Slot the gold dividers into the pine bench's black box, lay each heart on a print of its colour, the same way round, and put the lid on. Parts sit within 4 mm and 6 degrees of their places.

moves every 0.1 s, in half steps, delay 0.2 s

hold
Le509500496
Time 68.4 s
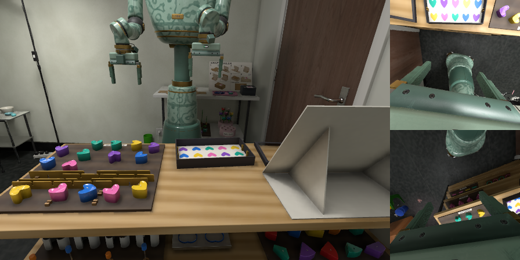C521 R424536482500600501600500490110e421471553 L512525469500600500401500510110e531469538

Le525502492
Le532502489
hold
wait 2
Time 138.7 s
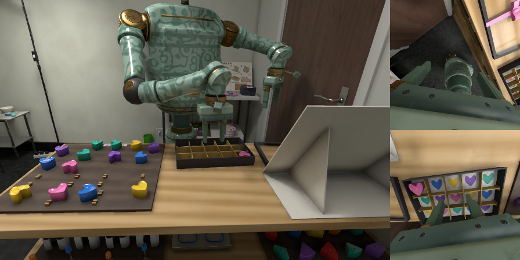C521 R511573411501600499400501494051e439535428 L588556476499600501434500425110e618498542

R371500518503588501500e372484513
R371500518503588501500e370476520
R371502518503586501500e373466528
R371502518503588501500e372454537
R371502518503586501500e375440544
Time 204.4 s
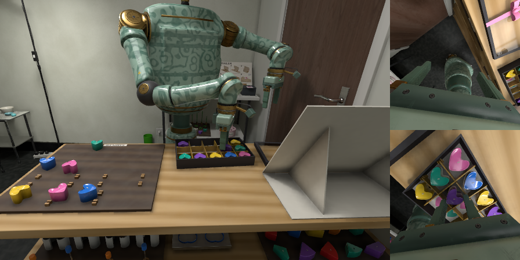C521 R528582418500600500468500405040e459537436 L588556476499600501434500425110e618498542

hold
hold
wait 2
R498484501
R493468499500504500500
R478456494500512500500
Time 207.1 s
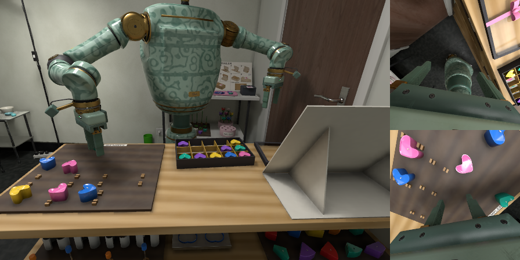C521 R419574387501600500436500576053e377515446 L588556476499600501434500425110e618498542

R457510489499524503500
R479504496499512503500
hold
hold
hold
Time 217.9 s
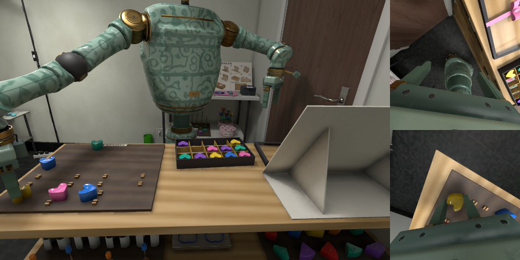C521 R391582351500600500430500572040e401514422 L588556476499600501434500425110e618498542

hold
R501484502
R503466501
R507448506500502500500
R519440514500506500500
R545456527500514500500
R573480542500520500500
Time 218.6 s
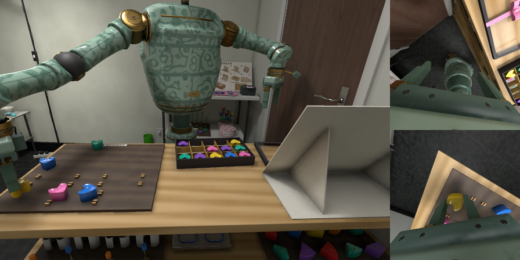C521 R392576352500600500431500572040e397513424 L588556476499600501434500425110e618498542

R596494556502526499500
R611498565502530499500
R616500568502534499500e496522521
R616502568503534497500
R620502568503532497500
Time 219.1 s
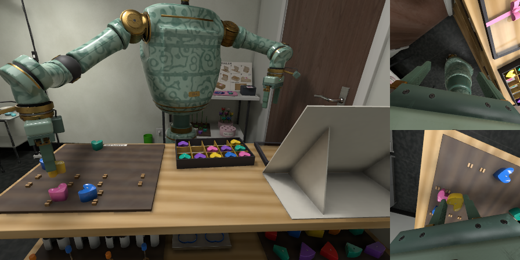C521 R415570365499600499448500586040e389518433 L588556476499600501434500425110e618498542

R618500569502532499500
R618498567502532499500e531520492
R618500567501534497500e542524487
R618500567501534497500e549524482
R615500566502532499500e556524479
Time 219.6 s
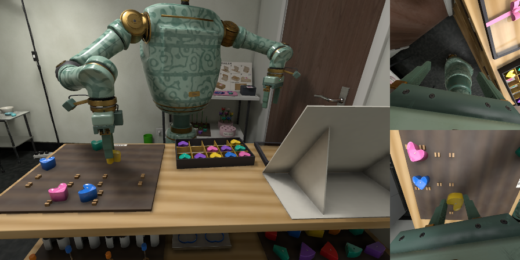C521 R443570381499600500473500596040e393522433 L588556476499600501434500425110e618498542

R615500566502532499500e566522477
R615500566502532499500e573520479
R615500566502532499500e581520482
R612504565499532498500e587520486
R606510561499530498500e586520493
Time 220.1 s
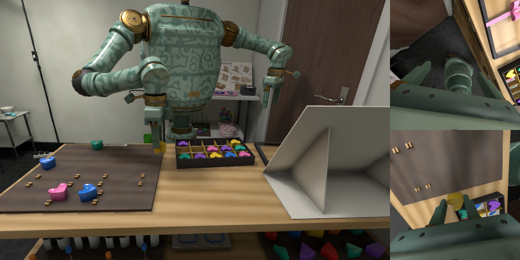C521 R474570399500600500504500600040e410528427 L588556476499600501434500425110e618498542

R596514556502528499500e582518499
R570510541502520499500e562512505
R542506524499512498500e536508505
R518502512499506498500e517506504
Re505504502
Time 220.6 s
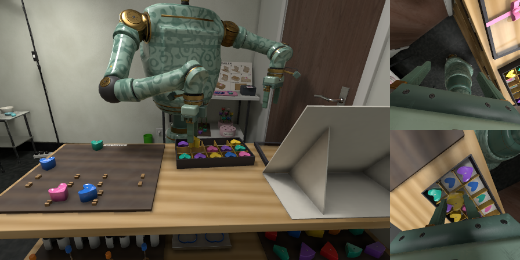C521 R502573414500600500529500596040e433533426 L588556476499600501434500425110e618498542

hold
hold
R500500500
R500502500
R500510500
R500520500
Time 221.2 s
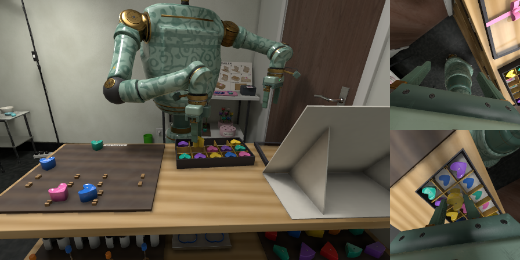C521 R503573415500600500531500595040e433533426 L588556476499600501434500425110e618498542

R500530500
R498534501
R498530501
R500522500
R500514500
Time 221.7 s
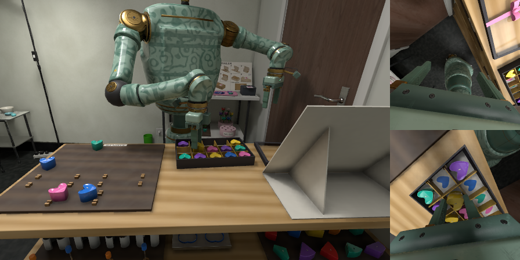C521 R503581415500600500531500595040e433537430 L588556476499600501434500425110e618498542

R500506500500500500505
hold
hold
hold
hold
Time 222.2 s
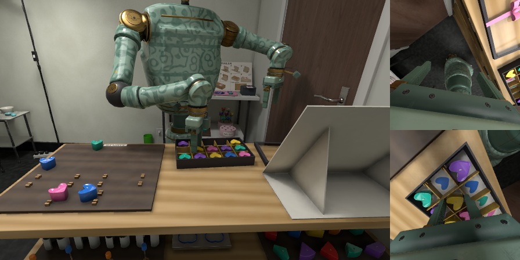C521 R503583415500600500531500595045e433537431 L588556476499600501434500425110e618498542

hold
R498484501
R494468496500502500500
R482456481500506500500
R462454466500512500500
R439468445500520500500e450478483
R417486428500526500508e438482495
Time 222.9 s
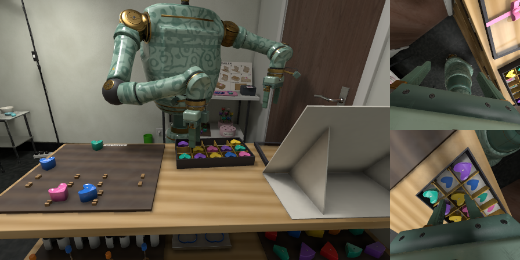C521 R500576412500600500534500594045e432534428 L588556476499600501434500425110e618498542

R406498417502530499500e433482499
R403500414500530500500e437480499
R400500413500530500500e444478501
R402498412500530500500e452478500
R402498412498532501500e462478498
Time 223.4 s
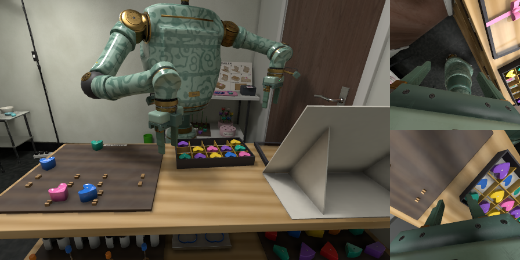C521 R475573389501600500558499581053e413528426 L588556476499600501434500425110e618498542

R402500412498532501500e471478497
R402502412498530501500e482480492
R403506414498530501500
R409510420500528500500
R416514426498526501500
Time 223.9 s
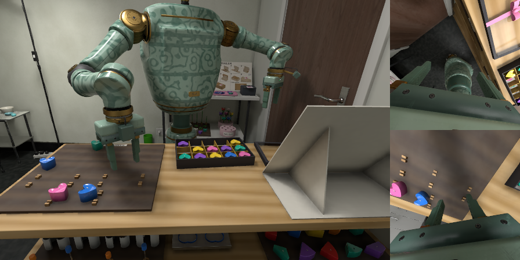C521 R449574366501600500579499561053e406522424 L588556476499600501434500425110e618498542

R442512448499518503500
R465508467499512503500
R485504484498506501500
hold
hold
